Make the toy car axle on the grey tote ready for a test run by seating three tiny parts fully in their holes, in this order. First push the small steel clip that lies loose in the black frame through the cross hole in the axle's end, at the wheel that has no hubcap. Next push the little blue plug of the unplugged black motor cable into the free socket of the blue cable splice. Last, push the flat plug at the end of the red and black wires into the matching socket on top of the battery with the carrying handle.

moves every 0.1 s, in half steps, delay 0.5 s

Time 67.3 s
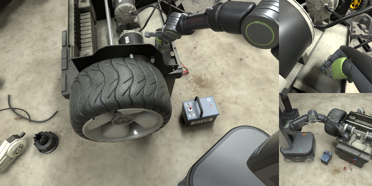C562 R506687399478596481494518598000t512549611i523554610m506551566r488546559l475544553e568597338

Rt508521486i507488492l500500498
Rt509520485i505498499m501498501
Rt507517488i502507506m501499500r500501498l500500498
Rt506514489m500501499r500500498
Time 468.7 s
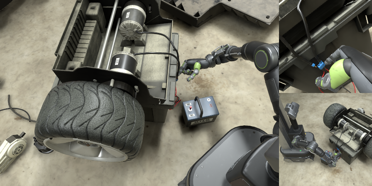C562 R535725387441524423424515563026t516522613i517579613m507550570r488546563l474544558e599657358

R511488495489530492500
R514486493487530491500e525464474
R515484490484530490500
R517482489484530490500
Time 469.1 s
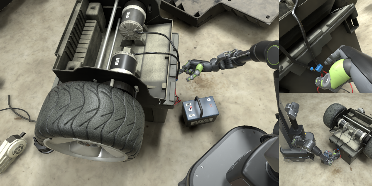C562 R536724387426526438441520579026t516522613i517579613m507550570r488546563l474544558e605649355

R517482489485528492500
R513486491487524493500
R510490493490516494500
R504494496494508496500
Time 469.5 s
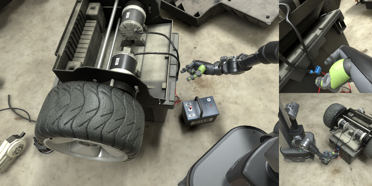C562 R538722386415526454461529587026t516522613i517579613m507550570r488546563l474544558e609641350

R502496499
hold
hold
R500494500
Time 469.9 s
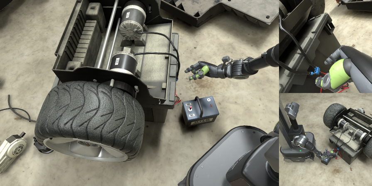C562 R541719385410527467479540589026t516522613i517579613m507550570r488546563l474544558e612634344

R499482498e501484502
R499466498e501466502
R499450498e502452499
R500444500e503448492
R500444500e501450493
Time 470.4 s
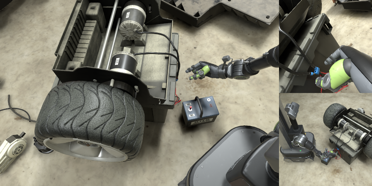C562 R541718385409527469482542589026t516522613i517579613m507550570r488546563l474544558e613633342

R500452500e501454497
R500456500e501458502
R500460500e500460504
R500468500e498464510
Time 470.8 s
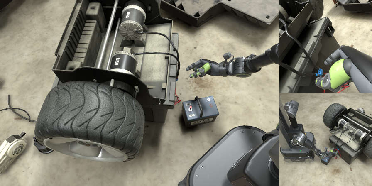C562 R541711385409527469482542589026t516522613i517579613m507550570r488546563l474544558e613624341

Re498480510
hold
R499500498
hold
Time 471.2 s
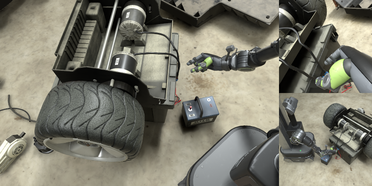C562 R541701385409527468482542589026t516522613i517579613m507550570r488546563l474544558e613615341

hold
hold
R500498500508496498500t500505500i500495500
R499498498514492497500t500510501i501490500
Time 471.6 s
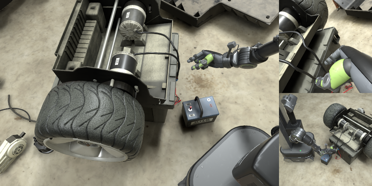C562 R542699385409527468482542589026t516522613i517579613m507550570r488546563l474544558e613613342

R501500497523484493500t500503500i500497500
R501500497529480492500t501509498i501491499m500500498r500500498l500500499
R501498497533478490500t500503500i500497500m499500500r499500500l500500501
R499498498533478490500t500504500i500496500l501500500
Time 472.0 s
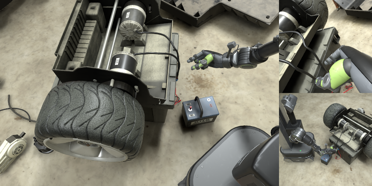C562 R541698385409528468481540589025t516522613i517578613m507550570r488546563l474544558e613613342

R498498496533476490500t501511497i502491498m500500499r500500499l500500499
R500500496533476490500t500501500i500501500m500500501r500500501l500499500
R500500496533476490500l500500501
R500500496532478493500r500500501l500500501
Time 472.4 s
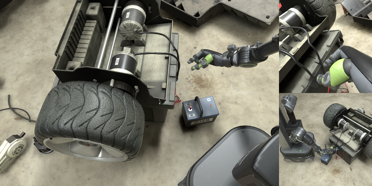C562 R542699384414537464473527592013t517530613i518568613m507550570r488546563l474544557e611613342

R500500496532478493500
R500500496533476490500
R500500496533476490500
R500500496534476492500
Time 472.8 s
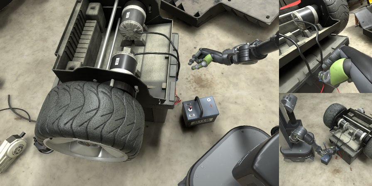C562 R542699383425553461458506590007t517534612i519566613m506550570r488546563l474544558e608612341

R498500496533478494500
R497502495533476494500
R497502495532476493500
R499502494532476493500
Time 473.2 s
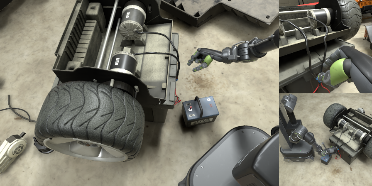C562 R542700383435566463443489582010t516532613i519568613m506550571r488546564l474544558e606612341

R499502494533476494500
R499504494533476494500
R497502495533476494500
R497502495533476494500
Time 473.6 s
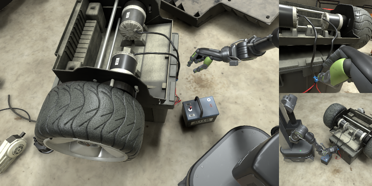C562 R542701382444577470430475567010t516532613i519568613m506550571r488546564l474544558e605612341

R499502494531474495500
R498504492533474494500
R498504492533476494500
R496504493533476494500
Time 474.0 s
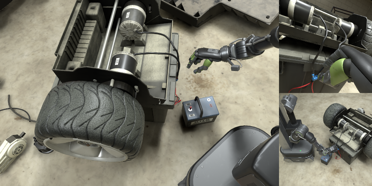C562 R542702381451585480419465547010t516532613i519568613m506550571r488546564l474544558e603612340

R497504495532474497500e501500502
R497504495532474497500
R497506495530474498500
R497506495532474497500
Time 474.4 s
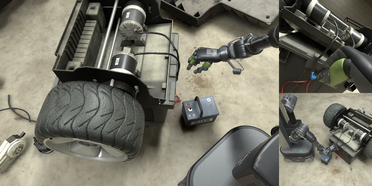C562 R542703380457590492412460524010t516532613i519568613m506550571r488546564l474544558e602612340

R497508495531474500500
R496508493531474500500
R496508493531474500500
R497506495532474497500
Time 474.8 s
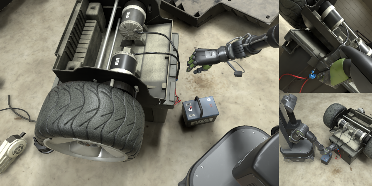C562 R542704380459591504409459499010t516532613i519568613m506550571r488546564l474544558e601612340

R497506495532474497500
R497506495533474499500
R497508495531474500500
R497508495531474500500
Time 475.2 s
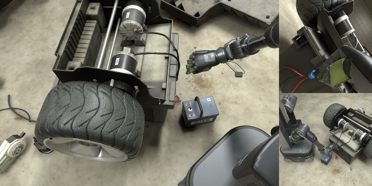C562 R541706379457589517411462474010t516532613i519568613m506550571r488546564l474544558e600612341

R496510496531474500500
R496510496530472503500e505508509
R497510495529472503500
R497510495530472505500
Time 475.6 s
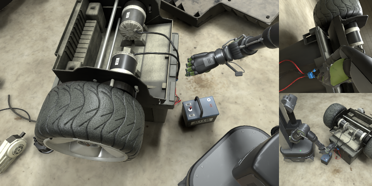C562 R540707378454584528418472451010t516532613i519568613m506550571r488546564l474544558e599613341

R495510494531472504500
R496510496530472503500
R496510497530472503500
R496510497530472503500
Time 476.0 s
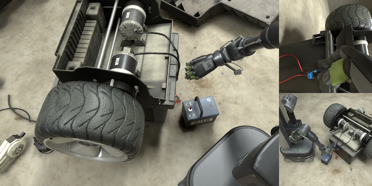C562 R539709378447577536429483431010t516532613i519568613m506550571r488546564l474544558e599614342

R496510496529472503500
R496510496529474503500
R498508496524478503500
R499504498519484502500
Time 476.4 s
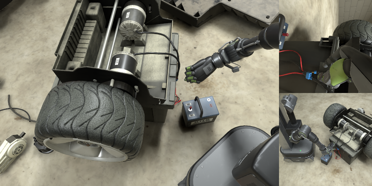C562 R538711377438567540445498417010t516532613i519568613m506550571r488546564l474544558e599616344

R499502498510490502500
hold
hold
hold
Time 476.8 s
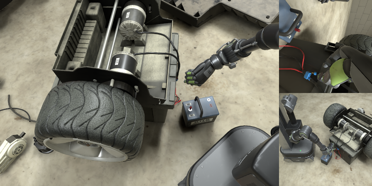C562 R537713377429558540460514409010t516532613i519568613m506550571r488546564l474544558e598617345

R493504504502492499500i500502500
R484510508503482501500t500505499i500497500m500500499r500500499l500500499
R479514511501476502500t500501500i500501500m500501500r501500500l500500499
R479514511501476502500i500499500l501500500
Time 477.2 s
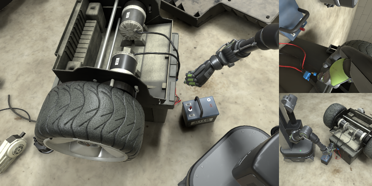C562 R537714376426555539464517408010t516532613i519568613m506550571r488546564l474544558e598617345

R482512509501480502500t500503499i500498500l501500500
R486510507503484501500t501511496i501490498m500499497r500500498l500500498
R491506505503490501500t502518493i502483496m500500497l500500498
Rt500497501i500501500m500500501r499500500l499500501
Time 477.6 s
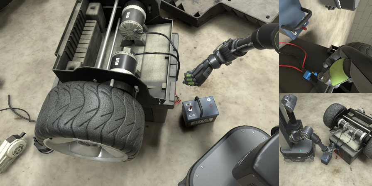C562 R535715378423555532473518405008t516535613i519567613m506550570r488546563l474544558e595621348

Rt499491504i499508502m500500502
R500498500500500500500t499490504r500500502
Rr500500501
hold
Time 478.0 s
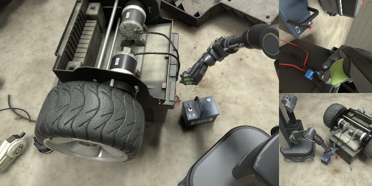C562 R532718379419554524484519403000t517540611i519562612m506550569r489546562l475544557e592625350

hold
R497498499
R493498499
R491500500
